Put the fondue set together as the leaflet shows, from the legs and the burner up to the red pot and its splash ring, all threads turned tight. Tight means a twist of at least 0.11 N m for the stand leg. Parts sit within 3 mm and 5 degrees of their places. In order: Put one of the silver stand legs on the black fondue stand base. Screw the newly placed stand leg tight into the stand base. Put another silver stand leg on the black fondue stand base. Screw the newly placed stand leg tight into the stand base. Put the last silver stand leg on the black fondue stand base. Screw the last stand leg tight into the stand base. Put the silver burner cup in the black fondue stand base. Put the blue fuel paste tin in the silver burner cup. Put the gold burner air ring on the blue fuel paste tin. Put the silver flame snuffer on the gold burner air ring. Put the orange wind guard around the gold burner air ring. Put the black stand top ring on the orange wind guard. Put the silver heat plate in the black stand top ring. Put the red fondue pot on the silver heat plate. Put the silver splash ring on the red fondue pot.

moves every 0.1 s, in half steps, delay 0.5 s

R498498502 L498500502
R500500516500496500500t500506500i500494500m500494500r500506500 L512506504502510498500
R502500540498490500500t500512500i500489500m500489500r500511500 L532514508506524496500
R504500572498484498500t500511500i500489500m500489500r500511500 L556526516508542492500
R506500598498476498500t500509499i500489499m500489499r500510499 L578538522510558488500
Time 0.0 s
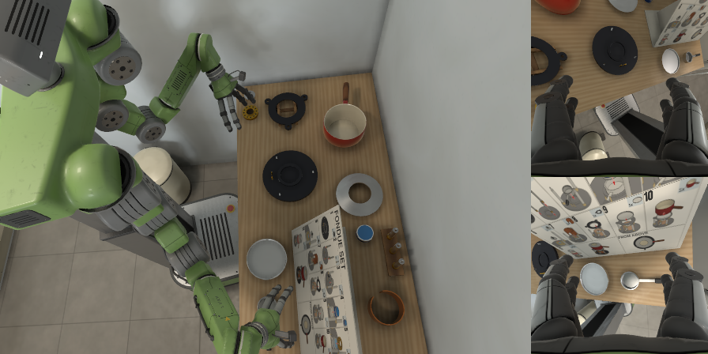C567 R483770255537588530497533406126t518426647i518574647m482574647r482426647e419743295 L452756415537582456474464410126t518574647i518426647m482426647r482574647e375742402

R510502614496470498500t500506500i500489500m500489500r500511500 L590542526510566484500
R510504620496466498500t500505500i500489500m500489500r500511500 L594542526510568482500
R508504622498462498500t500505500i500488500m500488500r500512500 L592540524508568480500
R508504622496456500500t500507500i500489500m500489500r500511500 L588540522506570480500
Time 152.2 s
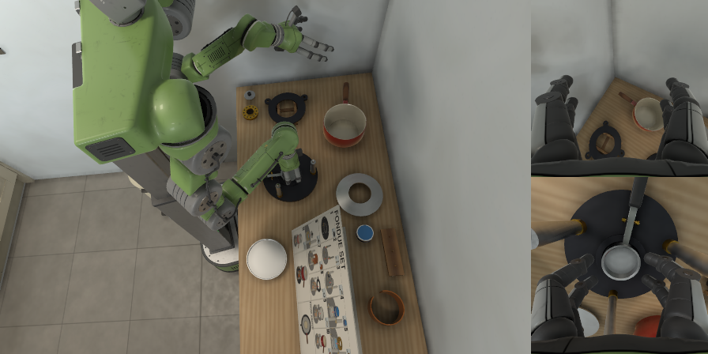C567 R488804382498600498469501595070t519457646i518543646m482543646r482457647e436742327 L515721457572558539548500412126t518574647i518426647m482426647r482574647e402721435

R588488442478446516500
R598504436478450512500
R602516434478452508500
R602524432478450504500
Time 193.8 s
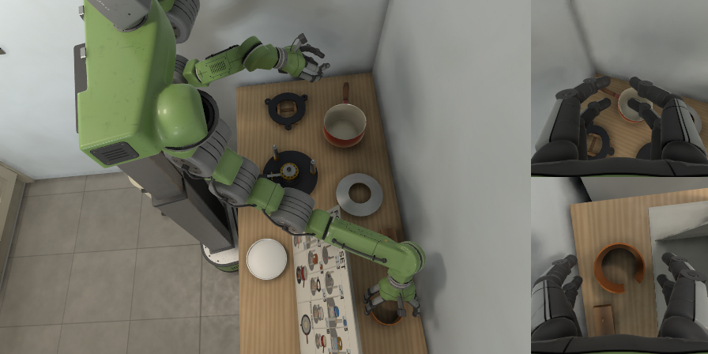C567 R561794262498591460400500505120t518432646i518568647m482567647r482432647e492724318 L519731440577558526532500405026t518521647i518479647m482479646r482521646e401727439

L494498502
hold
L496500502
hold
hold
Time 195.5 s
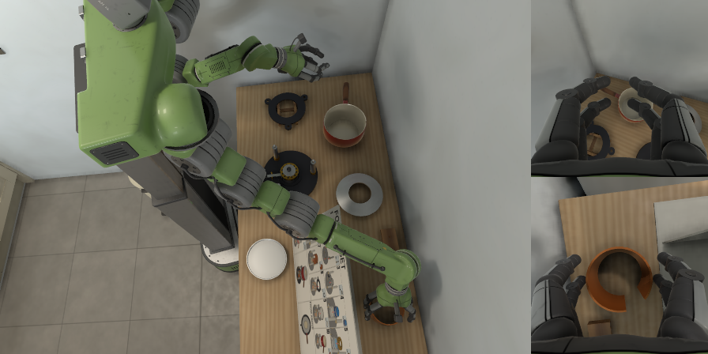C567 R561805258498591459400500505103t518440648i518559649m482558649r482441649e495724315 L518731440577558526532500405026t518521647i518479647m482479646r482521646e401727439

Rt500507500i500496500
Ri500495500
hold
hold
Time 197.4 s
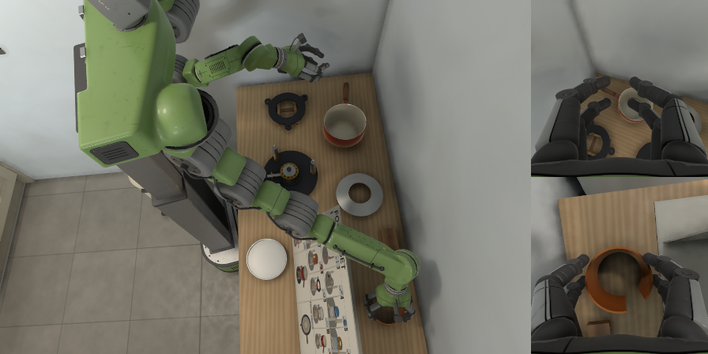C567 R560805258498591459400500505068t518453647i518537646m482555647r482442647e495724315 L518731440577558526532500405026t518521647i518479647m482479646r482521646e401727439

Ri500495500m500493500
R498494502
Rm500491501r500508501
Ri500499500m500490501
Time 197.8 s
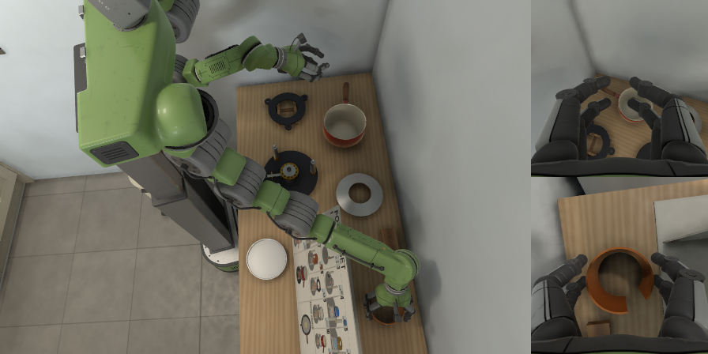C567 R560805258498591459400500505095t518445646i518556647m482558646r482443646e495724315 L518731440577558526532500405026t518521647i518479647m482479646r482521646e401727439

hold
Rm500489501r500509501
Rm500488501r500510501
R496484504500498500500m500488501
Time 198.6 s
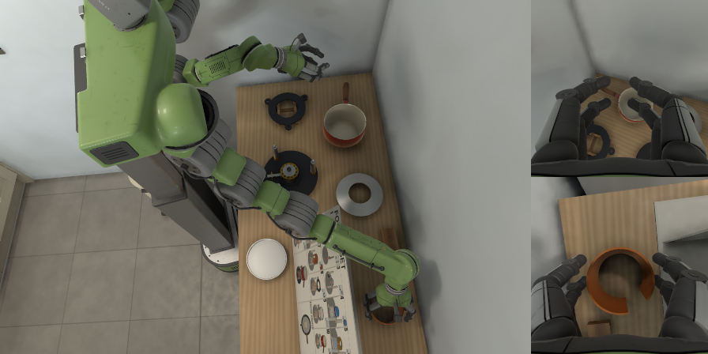C567 R561805258498591459400500505093t518446646i518555646m482558646r482444646e495724315 L518731440577558526532500405026t518521647i518479647m482479646r482521646e401727439

R498492612500488500500m500485501
R500494614500486500500m500485501r500515501
R500494614500486500500
R498494614500486500500m500484501r500516501
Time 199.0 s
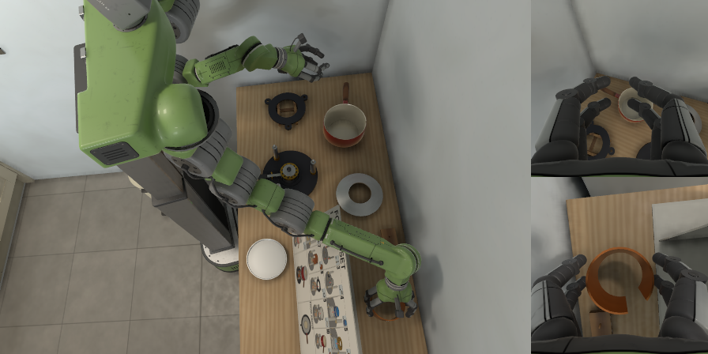C567 R561799263500591459400500502093t518446646i518554646m482557646r482443646e492725317 L518731440577558526532500405026t518521647i518479647m482479646r482521646e401727439

R496494614500486502500
R492490614500484502500r500517500
R488486612502484500500m500483500r500518500
R480478610502486500500
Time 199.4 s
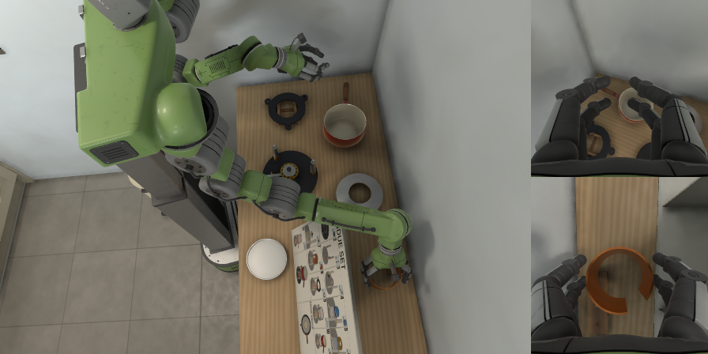C567 R561797287504591459400501492093t518446646i518554646m482556647r482443647e484730328 L518731440577558526532500405026t518521647i518479647m482479646r482521646e401727439

R470472606502486500500m500482500r500518500
R460464600500486500500r500519500
R450456592500486500500m500481500
R442448582502486502500m500480500r500520500
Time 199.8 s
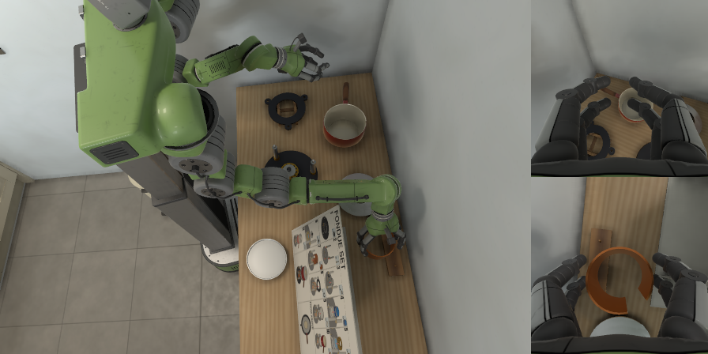C567 R560795312508591459402500481093t518446646i518554646m482556647r482443646e479731337 L518731440577558526532500405026t518521647i518479647m482479646r482521646e401727439

R434442572502486502500
R428436562500488502500m500479500
R422432550500490502500r500521500
R418432542500492502500m500478500
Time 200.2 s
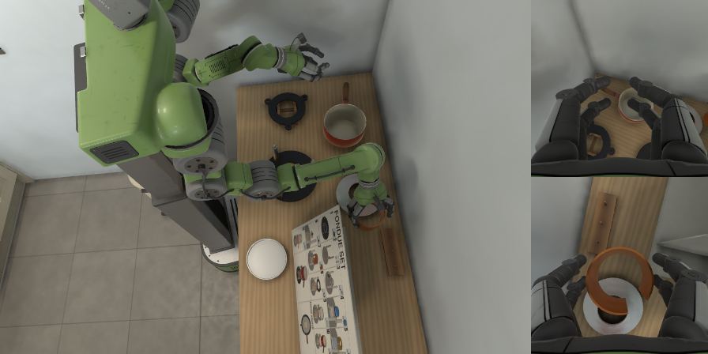C567 R553789334513591460405500470093t518446646i518554646m482556646r482444646e471732342 L518731440577558526532500405026t518521647i518479647m482479646r482521646e401727439

R416432536500492502500r500522500
R412438534500488502500
R406446536500486502500m500477500r500523500
R404466542500480502500
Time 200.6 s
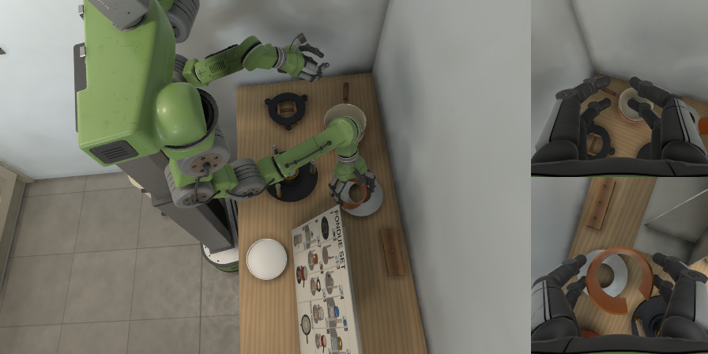C567 R539776349517591462408500461093t518446646i518554646m482556646r482444646e459730343 L518731440577558526532500405026t518521647i518479647m482479646r482521646e401727439

R404490548500474502500m500476499r500524500
R412522552500468502500
R428556552500464502500m500475499
R444582548500464502500r500525500
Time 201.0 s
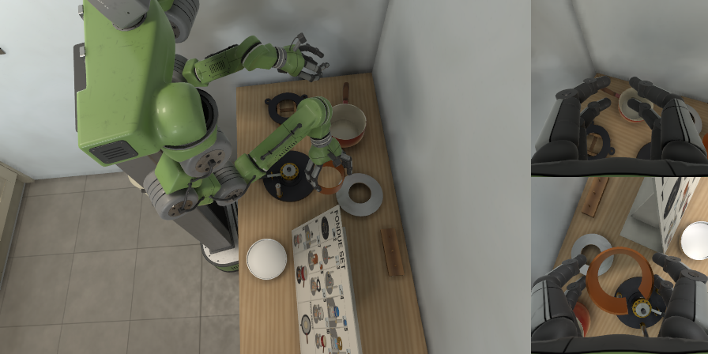C567 R520762357520591464412501453093t518446646i518554646m482556646r482444646e448724339 L518731440577558526532500405026t518521647i518479647m482479646r482521646e401727439

R460598542500466502500m500475500
R472602538500466502500m500474500r500526500
R480600534502468502500
R484586528502474502500m500473500r500527500e502522490
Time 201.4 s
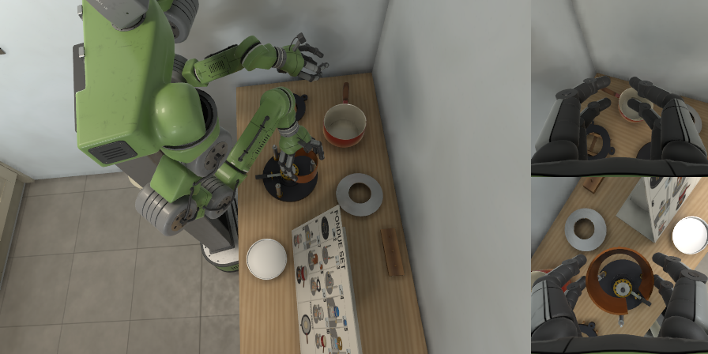C567 R501762368527591469424501435093t518446646i518554646m482556646r482444646e439721329 L518731440577558526532500405026t518521647i518479647m482479646r482521646e401727439

R488564520502480500500
R492540512502488500500m500472500r500528500
hold
hold
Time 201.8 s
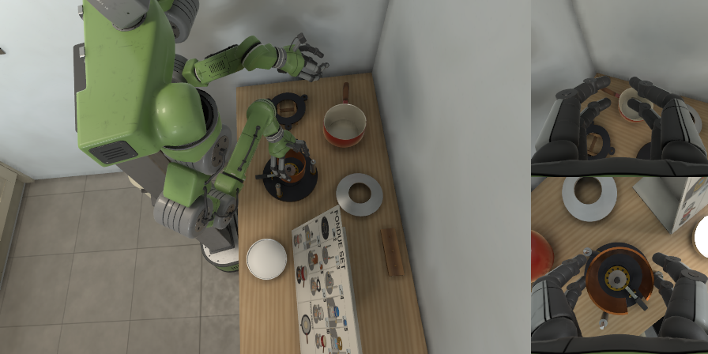C567 R493786378535591477445499417093t518446646i518554646m482556646r482444646e440732323 L518731440577558526532500405026t518521647i518479647m482479646r482521646e401727439

Rm500471499r500529499
R498500500
R498502500m500470499r500530499
R500506498500502498500
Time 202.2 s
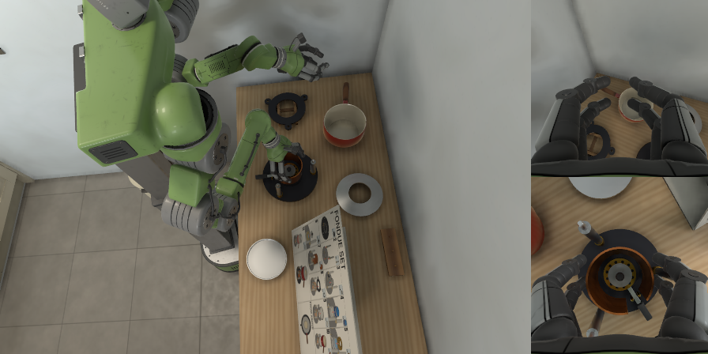C567 R491795381537591480453500412093t518446646i518554646m482556646r482444646e440734322 L518731440577558526532500405026t518521647i518479647m482479646r482521646e401727439

R502510498498504494500m500469499
R502510498498504494500r500531499
R500510500
R500510498m500468498
R500510498r500532498
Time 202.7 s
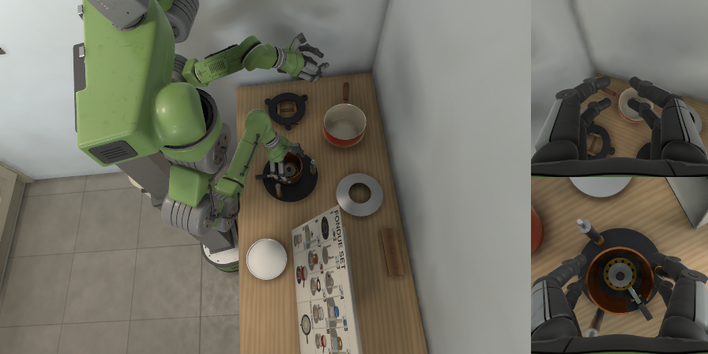C567 R491795381536591481453500412093t518446646i518554646m482556646r482444646e440734322 L518731440577558526532500405026t518521647i518479647m482479646r482521646e401727439

R498510500
R498510500m500467498r500533498
R500510500
R500512500m500466498r500534498
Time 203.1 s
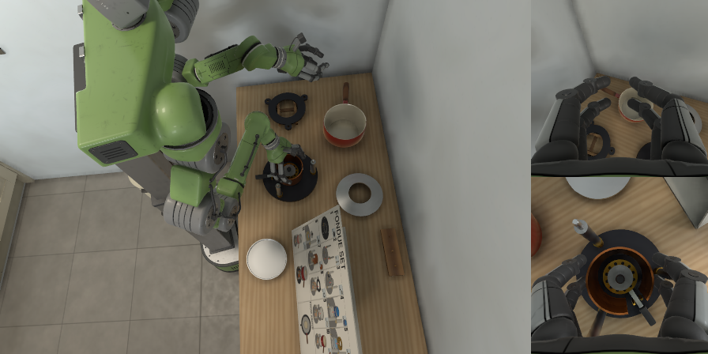C567 R492798381539590479451501413093t518446646i518554646m482556646r482444646e441735323 L518731440577558526532500405026t518521647i518479647m482479646r482521646e401727439

R500510500
hold
Rm500465498r500535498
hold
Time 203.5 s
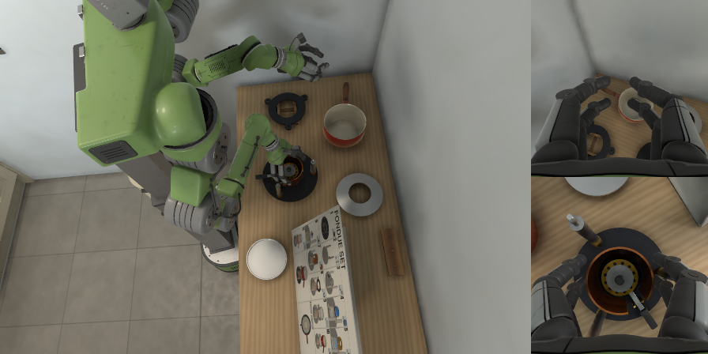C567 R492800381539590479451500413093t518446646i518554646m482556646r482444646e441735323 L518731440577558526532500405026t518521647i518479647m482479646r482521646e401727439

hold
Rt500496500i500504500m500468499r500532499
Rt500490500i500509500m500474502r500526502
Rt500487500i500513500m500480505r500520505
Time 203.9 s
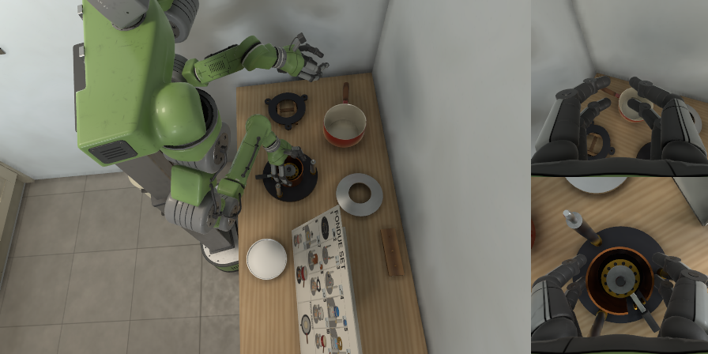C567 R492802381539590479451500413093t518446646i518554646m482556646r482444646e441736323 L518731440577558526532500405026t518521647i518479647m482479646r482521646e401727439

Rt500490500m500483505r500518505
Ri500506500m500485505r500515505
Rm500487503r500513503
R500506496498500500500m500489502r500511502
Rm500492501r500508501
Rm500494501r500506501
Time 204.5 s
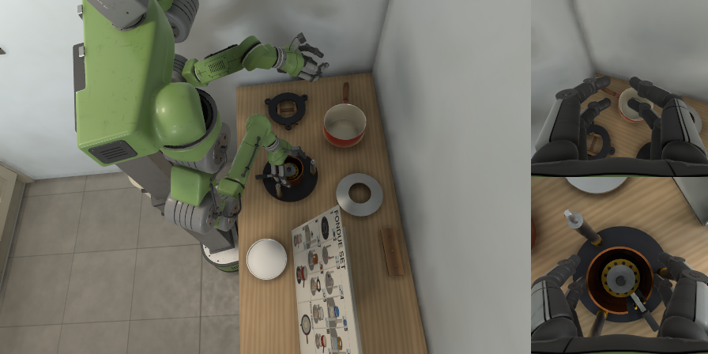C567 R492801381539590479451501413114t518435647i518565646m482557648r482444649e441736323 L518731440577558526532500405026t518521647i518479647m482479646r482521646e401727439

Rm500496500r500504500
Rm500499500r500502500
Rm500501499r500500499
Rm500503499r500498499
